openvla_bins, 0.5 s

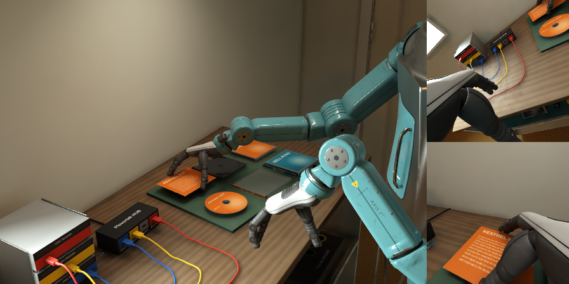R -81 112 1369, -39 91 -10, -78 -28 55, 96, tips 15 -18 120, 21 108 123, 4 112 123. L 146 196 920, 10 92 38, 97 -1 -23, 96, tips 15 12 123, 21 -106 124, 4 -106 125. Base. Camera 678, -3 -92 -39

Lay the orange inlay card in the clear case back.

207 120 136 138 131 118 255 128 128 128 128 128 128 128 128 128 128 128 128 128 128 128 255 128 128 128 128 128 128 128 128 128 128 128 128
